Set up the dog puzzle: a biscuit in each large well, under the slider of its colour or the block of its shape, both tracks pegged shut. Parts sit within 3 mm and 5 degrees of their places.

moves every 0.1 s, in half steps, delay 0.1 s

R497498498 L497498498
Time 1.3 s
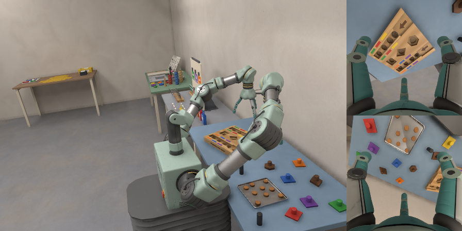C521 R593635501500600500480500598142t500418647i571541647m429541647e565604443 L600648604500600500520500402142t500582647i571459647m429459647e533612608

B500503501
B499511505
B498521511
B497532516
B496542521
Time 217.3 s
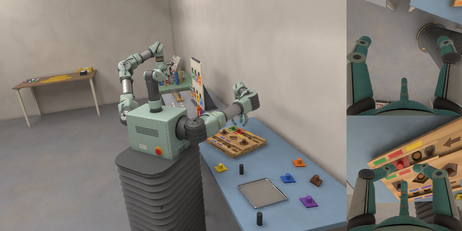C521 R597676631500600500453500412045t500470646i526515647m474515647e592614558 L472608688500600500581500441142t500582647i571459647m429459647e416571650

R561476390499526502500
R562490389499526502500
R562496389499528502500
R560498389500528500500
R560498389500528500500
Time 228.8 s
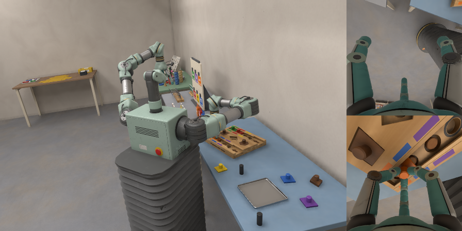C521 R550692624500600500428500431017t500483646i514508646m486508646e590625564 L472608688500600500581500441142t500582647i571459647m429459647e416571650

R483498528
hold
R500498500
Rt500510495i489493494m511493494
Rt500509496i491494495m509494495
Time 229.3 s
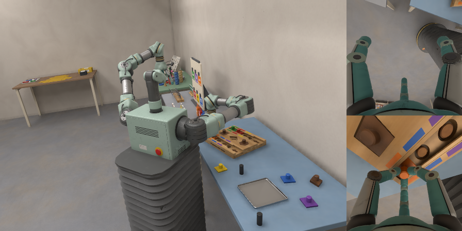C521 R548692629500600500427500431017t500483646i515508646m486508646e585625571 L472608687500600500581500441142t500582647i571459647m429459647e416571650

hold
Rt500506497i493495497m507495497
Rt500502499i497498499m502498499
Rt500499500i501500500m499500500
Rt500498500i502501500m498501500
Rt500497500i502501500m497501500
Rt500496500i503502500m496502500
Rt500494500i506504499m493504500
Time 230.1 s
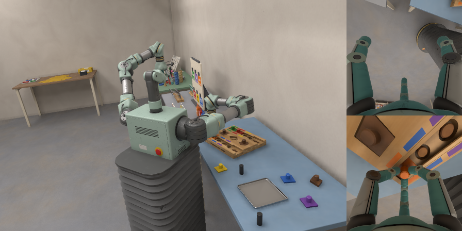C521 R548692630500600500428500431022t500481646i517509647m485509647e585625571 L472608688500600500581500441142t500582647i571459647m429459647e416571650

Ri505503500
Rt500497500m496502500
hold
Ri500501500
Rt500499500
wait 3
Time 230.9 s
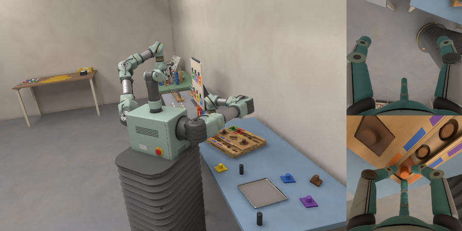C521 R548692630500600500428500431036t500474646i522513647m478513647e585625571 L472608688500600500581500441142t500582647i571459647m429459647e416571650

hold
R501496496
hold
hold
R500498497
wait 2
R500476497t500496500i504502500m496502500
R502458491
R519454466500494500500
R538468433500488500500
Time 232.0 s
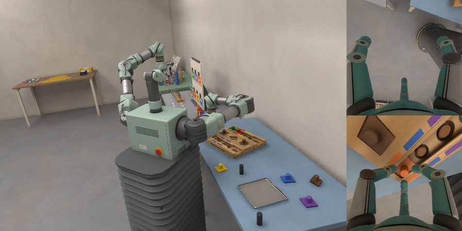C521 R548689629500600500427500431041t500471646i525514647m475514647e586623570 L472608688500600500581500441142t500582647i571459647m429459647e416571650

R556480407500484500500
R563490394500484500500
R566494391500484500500
R565498388500484500500
R564498390500484500500
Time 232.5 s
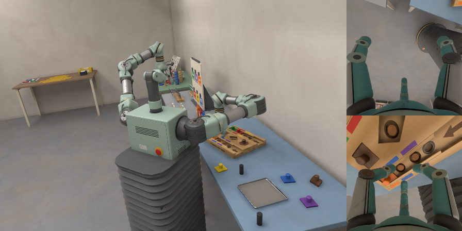C521 R559685610500600500435500424044t500470646i526515647m474515647e596619551 L472608687500600500581500441142t500582647i571459647m429459647e416571650

R564498390498484499500
R564498390497484500500
R564498390497484500500
R564498390500484500500e505498371
R564498390500484500500
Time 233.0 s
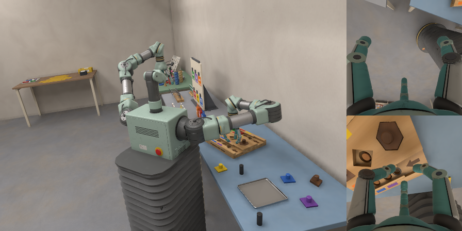C521 R576685583500600500447500415044t500470646i526515647m474515647e603619515 L472608687500600500581500441142t500582647i571459647m429459647e416571650

R564496390500486500500
R564498390498486499500
R563498392498484499500
R563498392498484499500
R563496392500484500500
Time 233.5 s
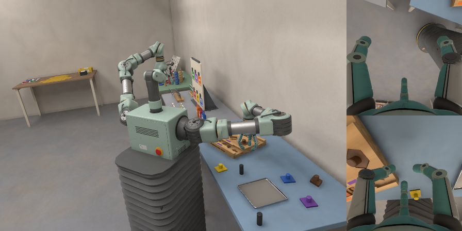C521 R591685558500600500458500409044t500470646i526515647m474515647e598622485 L472608687500600500581500441142t500582647i571459647m429459647e416571650

R564498390500484500500
R564496390498484499500
R563498392498482499500
R564498393498482499500
R564500393498484499500
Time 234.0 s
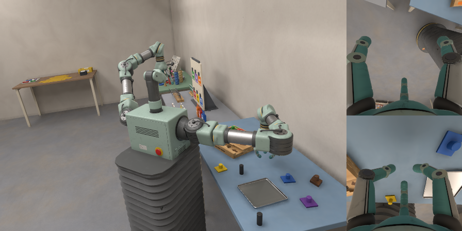C521 R605685536500600500468500405044t500470646i526515647m474515647e589629467 L472608687500600500581500441142t500582647i571459647m429459647e416571650

R563504392498484499500e457530448
R559512396498484499500
R547524415500482500500
R534534438500484500500
R519526466
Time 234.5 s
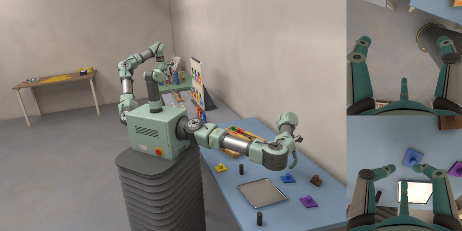C521 R620688511499600500482500402044t500470646i526515647m474515647e579635453 L472608687500600500581500441142t500582647i571459647m429459647e416571650

hold
R498498499500498497500
hold
hold
R496518499t500503500i496498500m504498500
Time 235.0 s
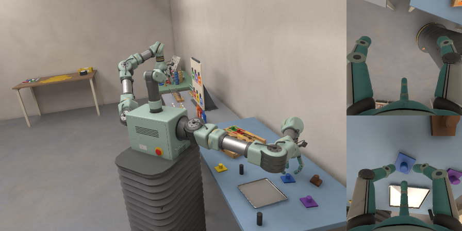C521 R621691508500600500485500401044t500470646i526515647m474515647e578635452 L472608687500600500581500441142t500582647i571459647m429459647e416571650

R496538499t500504500m505497500
R496540499t500504500i496497500
R497526500t500504500i496497500m505497500
R497512500t500504500i496497500m505497500
Rt500504500i495498500m505497500
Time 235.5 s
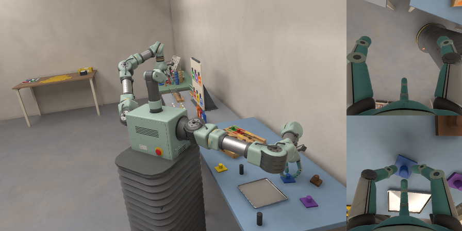C521 R621698508500600500485500401034t500475646i522512647m479512647e578636452 L473608687500600500581500441142t500582647i571459647m429459647e416571650

R497498500500500500500t500504501i495498500m505497500
Rt500504501i495498500m505497500
Rt500505500i495497500m505497500
Rt500506500i495497500m505497500
Rt500502499i498499499m502499499
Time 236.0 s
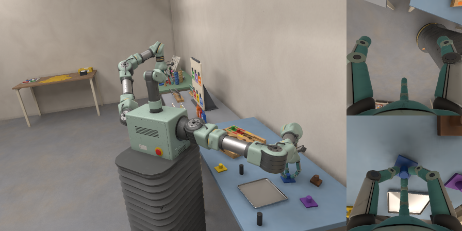C521 R621698508500600500485500401019t500481647i515509648m486508648e578636452 L472608687500600500581500441142t500582647i571459647m429459647e416571650

Rt500506497i493496496m508496495
Rt500510494i487492492m514492491
Rt500513494i484491491m516491490
Ri485491491m515491491
hold
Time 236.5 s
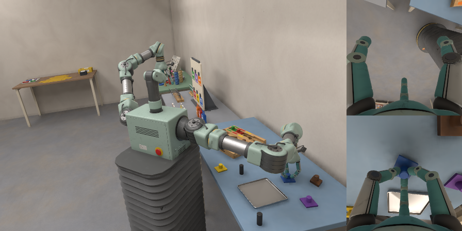C521 R621699508500600500485500401016t500483646i514509646m487507646e578636452 L472608687500600500581500441142t500582647i571459647m429459647e416571650

hold
R497496500
R496494502
hold
hold
hold
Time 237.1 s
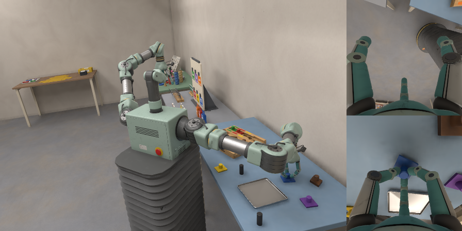C521 R621698508500600500485500401016t500482646i514508646m487507646e578636452 L472608687500600500581500441142t500582647i571459647m429459647e416571650

R496480499
R494460501500502500500
R486436514498512499500e510496510
R476426534497524500500
R458432563497532500500
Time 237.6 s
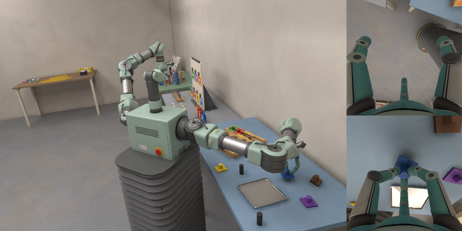C521 R619689511500600499478499402016t500482646i514508646m487507646e579635453 L472608687500600500581500441142t500582647i571459647m429459647e416571650

R443450585496536502500
R433472598496536502500
R431484604496536502500
R431494604497534500500
R428496604498536503500
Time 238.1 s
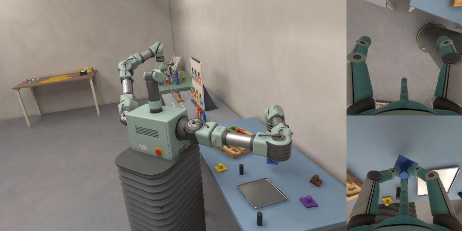C521 R607683530499600497455497411016t500482646i514508646m487507646e587630463 L472608687500600500581500441142t500582647i571459647m429459647e416571650

R429498602498536503500
R428496604498536503500e548460604
R428498604499536502500e543460610
R430496605499536502500
R429498602499536502500
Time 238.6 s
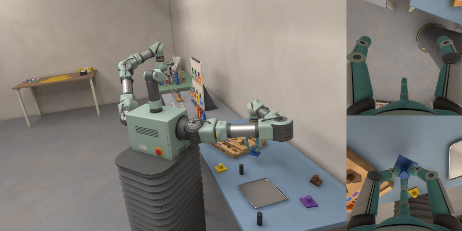C521 R590683556496600495430494429016t500483646i514508646m487507646e599620489 L472608687500600500581500441142t500582647i571459647m429459647e416571650

R431498604499536504500
R429502602499536504500
R433506600499536504500
R443514585499536502500
R458520563499534502500
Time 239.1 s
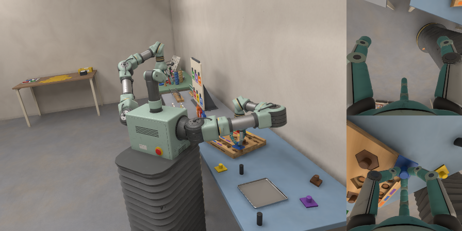C521 R575684579493600494414491451016t500483646i514508646m487507646e603619517 L472608688500600500581500441142t500582647i571459647m429459647e416571650

R474516536500524503500
hold
hold
hold
hold
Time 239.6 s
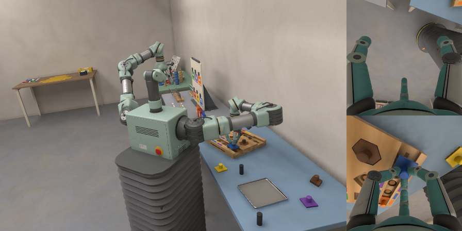C521 R571687584491599495409490460016t500483646i514508646m487507646e603621522 L472608687500600500581500441142t500582647i571459647m429459647e416571650

hold
hold
R500500497
hold
hold
